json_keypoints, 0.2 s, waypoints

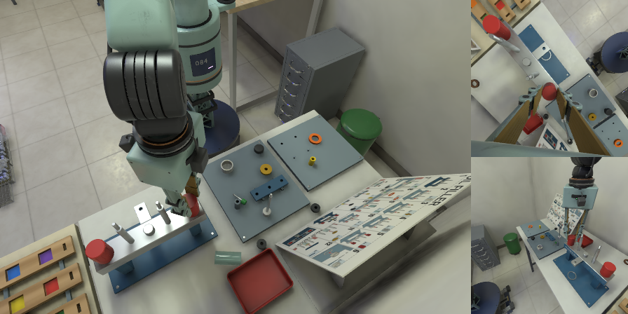R 840 -371 189, 0 0 -100, -68 73 0, 40. Base. Camera 1126 -412 764, -48 28 -83, 50 86 0
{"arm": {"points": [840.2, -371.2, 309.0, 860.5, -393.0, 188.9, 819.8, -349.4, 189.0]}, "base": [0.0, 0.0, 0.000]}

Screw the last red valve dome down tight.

{"arm": {"points": [840.2, -371.4, 309.1, 865.3, -398.9, 189.1, 814.9, -343.8, 189.1]}}
